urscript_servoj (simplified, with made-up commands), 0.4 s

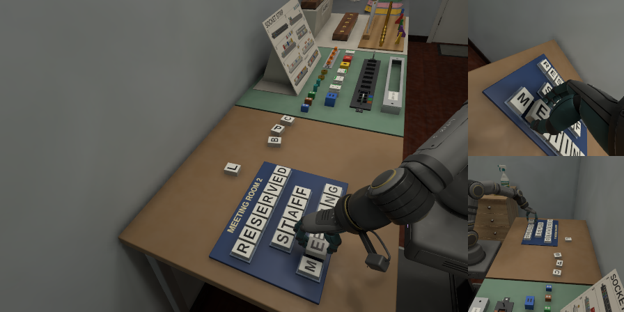R joints -60 19 -3 98 -37 54 76, 374 342 47, -7 -9 -99, 100 -1 -7, 34, tips 13 14 105, 18 61 106, 4 61 106. Torso joints 379. Base. Camera 361 676 556, 36 -67 -65, -90 -43 -6
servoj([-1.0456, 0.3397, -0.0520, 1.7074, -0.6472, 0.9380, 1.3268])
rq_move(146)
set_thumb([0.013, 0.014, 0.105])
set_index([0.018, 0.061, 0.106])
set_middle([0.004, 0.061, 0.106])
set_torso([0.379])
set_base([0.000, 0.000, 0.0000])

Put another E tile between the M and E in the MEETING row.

servoj([-1.0472, 0.3490, -0.0520, 1.7146, -0.6511, 0.9252, 1.3381])
rq_move(194)
set_thumb([0.014, 0.038, 0.099])
set_index([0.017, 0.045, 0.102])
set_middle([0.003, 0.053, 0.103])
set_base([0.000, 0.000, 0.0001])
